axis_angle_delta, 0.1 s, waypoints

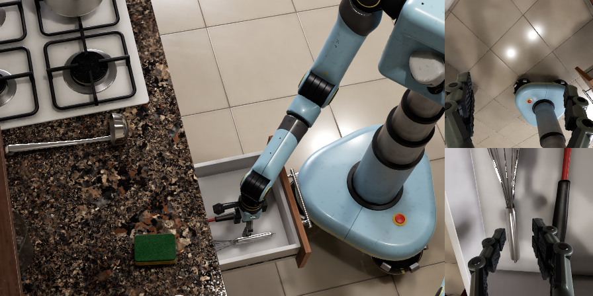R 492 -276 74, 14 2 -99, -70 -70 -12, 36. L 615 241 400, 0 0 -100, 0 -100 0, 104. Camera 1255 -41 2103, -42 -18 -89, -51 86 6

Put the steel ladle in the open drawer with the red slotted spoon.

right position: -0.9 -2.0 4.8; rotation: 0.32 0.89 0.33 1.3
left position: -0.1 0.0 0.0; rotation: 0.38 -0.93 0.02 0.1
